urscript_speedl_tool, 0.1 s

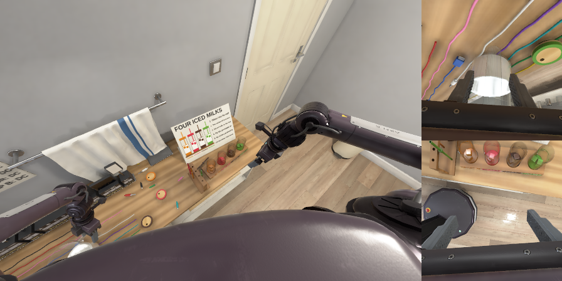R 210 550 304, -19 97 16, 64 0 77, 110. L -562 793 12, -18 86 -48, 93 0 -36, 55. Base. Camera 883, 0 82 58, 100 0 0

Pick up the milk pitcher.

speedl(in_tool([-0.004, -0.001, -0.002, 0.00, 0.00, 0.00]), a=5) # right
rq_move(0) # right
speedl(in_tool([-0.003, 0.004, 0.070, -0.02, -0.04, 0.00]), a=5) # left
rq_move(116) # left
set_base([0.000, 0.000, 0.00])
